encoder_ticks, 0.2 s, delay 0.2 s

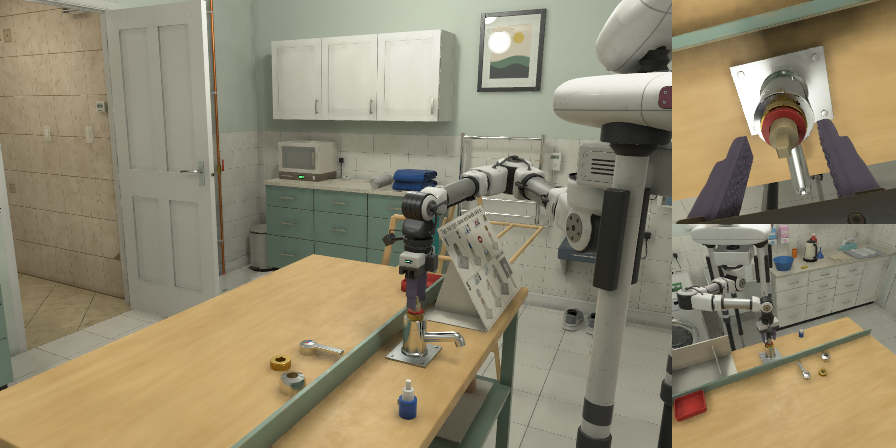R joints 28 100 -91 129 -83 83 -107, 541 221 959, 0 0 -100, 45 -90 0, 52. Torso joints 682. Base. Camera -361 1059 1407, 81 -55 -21, -56 -83 0
2372,3185,1009,3515,1104,2988,836,52,682,0,0,2048

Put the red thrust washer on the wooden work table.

2366,3173,981,3515,1078,2975,841,52,682,0,0,2048
